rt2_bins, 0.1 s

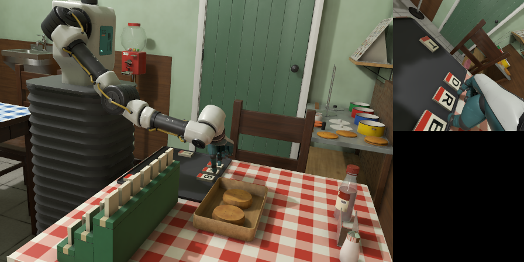R 586 -84 37, 11 2 -99, -1 100 2, 31, tips 15 15 125, 15 79 126, 6 43 74, -10 40 66, -21 39 60. Base. Camera 853 -1178 498, -29 91 -29, 94 33 7

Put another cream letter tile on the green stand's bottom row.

0 128 128 128 128 128 128 174 128 128 128 128 128 128 128 128 128 128 128 128 128 128 128 128 128 128
